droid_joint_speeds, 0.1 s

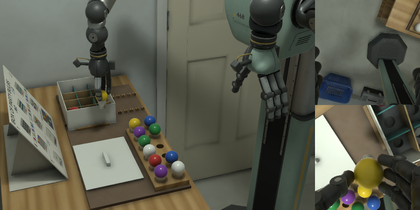R joints 102 57 -124 100 -65 3 -101, 503 -370 185, 0 1 -100, -61 -79 -1, 39, tips 0 -27 145, 23 23 146, 0 30 147, -23 22 146. L joints 151 55 -130 130 -81 32 -115, 396 295 447, 0 0 -100, 0 -100 0, 126, tips 0 76 145, 23 -74 147, 0 -74 147, -23 -74 147. Torso joints 872. Base. Camera 1145 987 1014, -47 -72 -51, -84 55 0

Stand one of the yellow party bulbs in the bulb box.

[-0.02, 0.10, -0.19, -0.67, 0.21, 0.24, -0.86, 0.80, 0.000, 0.000, 0.000, 0.000, 0.000, 0.000, 0.000, 0.000, 0.000, 0.000, 0.000, 0.000, -0.07, 0.03, -0.03, 0.05, 0.06, -0.10, 0.05, 0.00, 0.000, 0.000, 0.000, 0.000, 0.000, 0.000, 0.000, 0.000, 0.000, 0.000, 0.000, 0.000, 0.041, 0.000, 0.000, 0.00]
